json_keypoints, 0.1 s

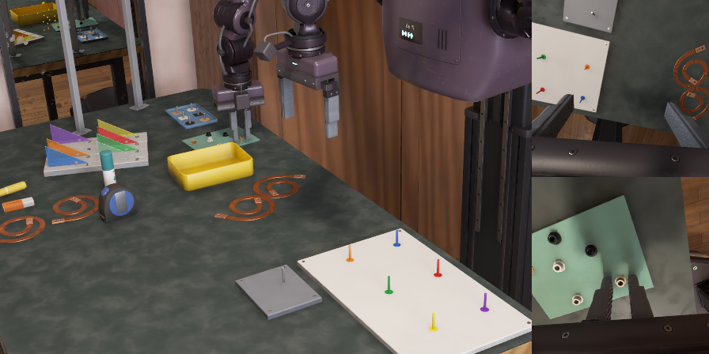R 202 -532 19, 1 0 -100, -94 34 -1, 18. L 374 -34 248, 0 0 -100, 0 -100 0, 110. Base. Camera 1212 1092 811, -50 -75 -43, -82 57 -6
{"right": {"points": [201.4, -531.9, 138.8, 220.2, -538.1, 18.9, 184.3, -525.2, 18.7]}, "left": {"points": [374.2, -34.7, 368.0, 373.8, -99.4, 247.8, 373.8, 30.6, 248.2]}, "base": [0.0, 0.0, 0.000]}

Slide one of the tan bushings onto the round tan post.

{"right": {"points": [201.4, -531.9, 138.8, 212.1, -535.2, 18.9, 192.2, -528.1, 18.8]}, "left": {"points": [373.9, -34.4, 368.0, 373.8, -99.3, 247.9, 373.8, 30.7, 248.1]}}
